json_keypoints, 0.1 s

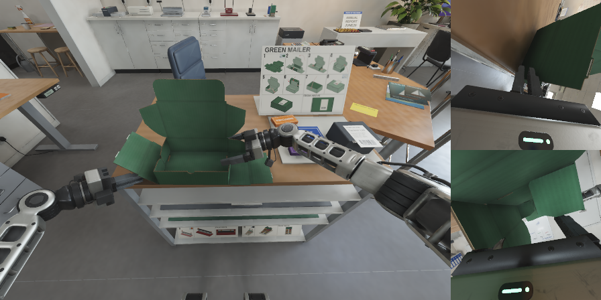R 497 0 922, -2 94 -33, -99 4 17, 110. L 405 279 894, 60 -72 -34, 22 -26 94, 9. Base. Head 0 47. Camera 119 0 1328, 68 0 -73, 0 -100 0
{"right": {"points": [498.7, -113.5, 961.8, 560.7, -2.9, 911.3, 432.6, 2.4, 933.0]}, "left": {"points": [333.0, 365.5, 935.3, 408.1, 275.0, 907.5, 401.7, 282.5, 880.6]}, "base": [0.0, 0.0, 0.000], "head": [0.001, 0.819]}

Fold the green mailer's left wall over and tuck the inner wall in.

{"right": {"points": [497.1, -113.6, 955.5, 558.9, -3.5, 903.8, 430.8, 1.7, 925.1]}, "left": {"points": [343.7, 348.7, 959.5, 419.6, 254.1, 940.6, 410.0, 270.3, 892.2]}, "head": [0.000, 0.817]}
